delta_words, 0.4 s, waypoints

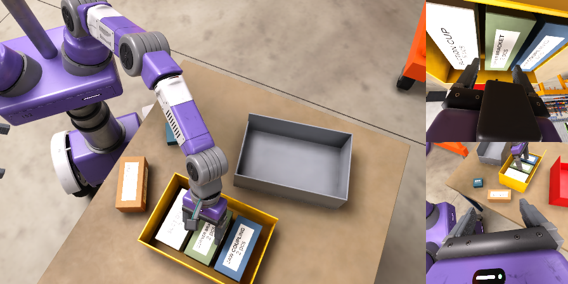R -457 610 279, 75 65 12, 20 -5 -98, 94. L -49 848 158, -8 90 -44, 89 -14 -44, 76. Camera 946, -3 90 43, 100 3 0

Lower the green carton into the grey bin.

R right 0 L right 10 up 1 away 4 tipaway 0
